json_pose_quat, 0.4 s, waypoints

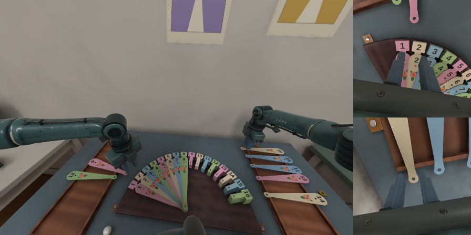R 610 -322 50, 0 0 -100, -100 -2 0, 25. L 375 225 107, 0 0 -100, 88 -48 0, 25. Base. Camera 117 10 536, 82 10 -56, 11 -99 0
{"right": {"position": [0.610, -0.322, 0.050], "rotation": [0.002, 0.713, -0.701, 0.002], "gripper": 0.025}, "left": {"position": [0.375, 0.225, 0.107], "rotation": [0.002, 0.861, 0.509, -0.001], "gripper": 0.025}, "base": [0.000, 0.000, 0.000]}

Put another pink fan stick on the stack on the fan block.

{"right": {"position": [0.610, -0.322, 0.049]}, "left": {"position": [0.397, 0.291, 0.059], "rotation": [0.000, 0.776, 0.630, 0.001]}}
